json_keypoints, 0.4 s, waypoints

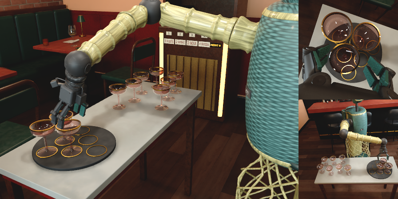R 833 -32 152, 30 -14 -94, -43 -90 0, 102. Base. Camera 464 916 621, 7 -92 -38, -100 -6 -2
{"arm": {"points": [796.7, -15.6, 265.6, 859.1, 22.7, 152.6, 806.6, -87.6, 152.3]}, "base": [0.0, 0.0, 0.000]}

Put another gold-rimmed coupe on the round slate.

{"arm": {"points": [754.5, -177.8, 280.3, 810.2, -123.8, 167.4, 778.0, -251.8, 167.4]}}
